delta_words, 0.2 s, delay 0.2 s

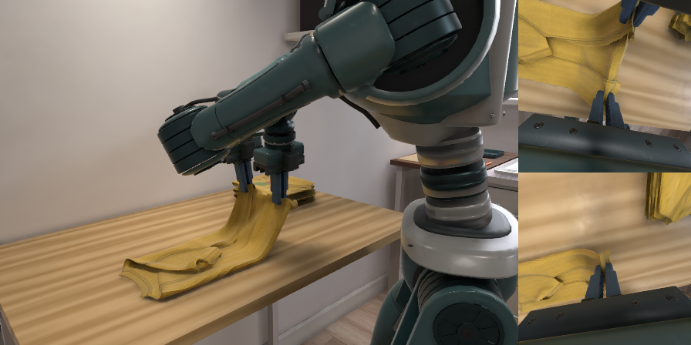R -37 268 972, 14 99 0, 75 -10 66, 6. L 39 268 873, 0 99 13, 75 -8 66, 6. Base. Camera 1186, -1 23 97, 100 2 0

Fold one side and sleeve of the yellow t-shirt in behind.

R left 21 up 19 near 19 tipaway 1 tipright 1 close 1 L left 20 up 20 near 17 tipaway 1 tipright 1 close 1 B500500500
